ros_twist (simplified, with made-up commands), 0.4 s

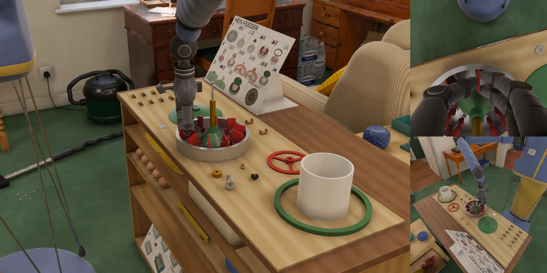R 564 -244 74, 3 6 -100, 30 95 7, 1, tips 0 -12 177, 15 11 178, -15 11 178. Base. Camera 66 -1439 706, 38 81 -46, 90 -43 -1

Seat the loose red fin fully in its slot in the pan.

twist: {linear: {x: -0.005, y: -0.013, z: 0.077}, angular: {x: 0.00, y: 0.00, z: 0.00}}
gripper: {position: 0.011}
thumb: {thumb_x: 0.000, thumb_y: -0.012, thumb_z: 0.001}
index: {index_x: 0.000, index_y: 0.011, index_z: 0.001}
middle: {middle_x: 0.000, middle_y: 0.011, middle_z: 0.001}
cmd_vel: {linear: {x: 0.000, y: 0.000}, angular: {z: 0.000}}
